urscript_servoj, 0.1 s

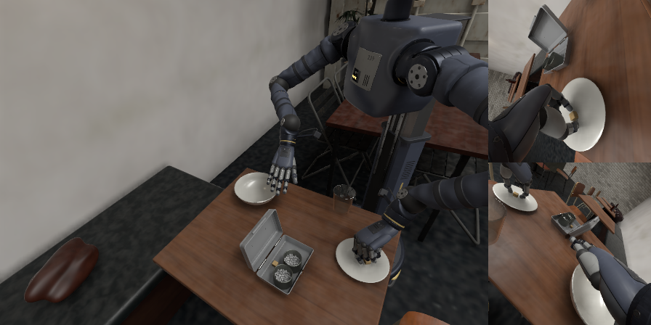R joints 52 25 -91 107 -149 49 -146, 406 70 823, 4 6 -100, 50 86 7, 30, tips 56 104 74, 27 144 97, 5 153 102, -17 145 98, -39 121 88. L joints -6 85 -67 125 -27 -53 94, 264 408 760, 3 31 -95, -99 10 0, 13, tips 15 -27 125, 15 -65 125, 6 -45 63, -10 -43 57, -22 -42 51. Torso joints 737. Camera 639 769 1467, -9 -80 -60, -98 17 -9
servoj([0.9127, 0.4290, -1.5803, 1.8759, -2.6093, 0.8563, -2.5514]) # right
rq_move(176) # right
set_thumb([0.056, 0.104, 0.074]) # right
set_index([0.027, 0.144, 0.097]) # right
set_middle([0.005, 0.153, 0.102]) # right
set_ring([-0.017, 0.145, 0.098]) # right
set_little([-0.039, 0.121, 0.088]) # right
servoj([-0.0969, 1.4864, -1.1653, 2.1755, -0.4795, -0.9266, 1.6332]) # left
rq_move(221) # left
set_thumb([0.015, -0.027, 0.125]) # left
set_index([0.015, -0.065, 0.125]) # left
set_middle([0.006, -0.045, 0.063]) # left
set_ring([-0.010, -0.043, 0.057]) # left
set_little([-0.022, -0.042, 0.051]) # left
set_torso([0.737])

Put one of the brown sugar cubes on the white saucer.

set_middle([0.004, 0.153, 0.102]) # right
set_ring([-0.017, 0.144, 0.098]) # right
set_little([-0.039, 0.122, 0.085]) # right
servoj([-0.0967, 1.4947, -1.1644, 2.1843, -0.4767, -0.9282, 1.6340]) # left
rq_move(209) # left
set_thumb([0.016, -0.023, 0.124]) # left
set_index([0.015, -0.068, 0.125]) # left
set_middle([0.007, -0.043, 0.070]) # left
set_ring([-0.010, -0.043, 0.061]) # left
set_little([-0.021, -0.040, 0.056]) # left
